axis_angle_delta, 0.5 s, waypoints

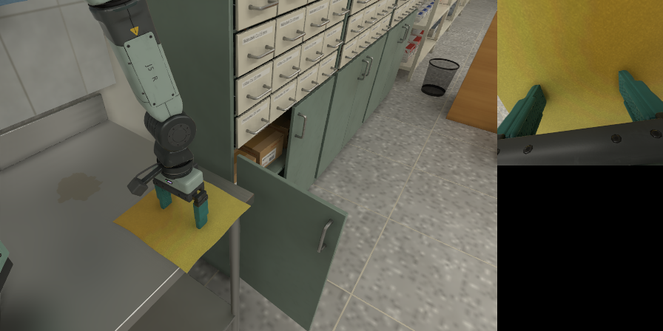R 210 -409 873, 0 0 -100, 67 74 0, 94. Camera -292 -459 1407, 76 -14 -63, -17 -99 2

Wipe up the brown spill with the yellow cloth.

position: -0.5 -0.8 0.8; rotation: 0.82 -0.57 0.06 0.5; gripper: 9.1
